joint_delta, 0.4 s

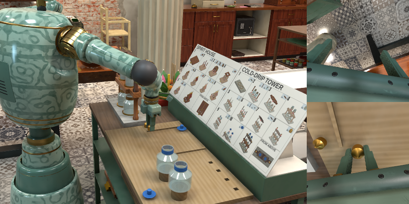R joints 43 79 -69 118 87 -78 -95, 331 -386 826, 1 1 -100, -36 -93 -1, 26. L joints 81 82 -63 120 138 -126 107, 375 397 1064, 0 0 -100, -43 90 0, 110. Torso joints 342. Base. Camera -728 -1352 1520, 69 62 -37, 68 -74 2

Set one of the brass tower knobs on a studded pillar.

R601504557584660315544489 B500500500
